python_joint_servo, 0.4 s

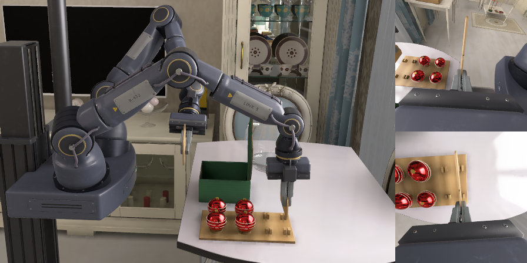R joints -11 60 -22 58 0 62 88, 636 -202 855, 3 2 -100, 100 2 3, 2. L joints 7 34 31 123 42 23 71, 349 -68 949, -3 -80 -59, -100 1 5, 2. Torso joints 485. Base. Camera 451 -1414 1413, -5 96 -29, 100 5 1
right.servo_j([-0.192, 1.041, -0.382, 1.011, 0.001, 1.090, 1.542])
right.gripper.move(0.002)
left.servo_j([0.126, 0.600, 0.548, 2.147, 0.738, 0.402, 1.234])
left.gripper.move(0.002)
torso.move(0.485)
base.move(0.000, 0.000, 0.000)

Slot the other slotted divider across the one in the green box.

right.servo_j([-0.182, 0.695, -0.282, 1.464, 0.030, 0.855, 1.296])
right.gripper.move(0.000)
left.servo_j([0.476, 0.825, 0.824, 2.187, 0.908, 0.365, 0.879])
left.gripper.move(0.000)
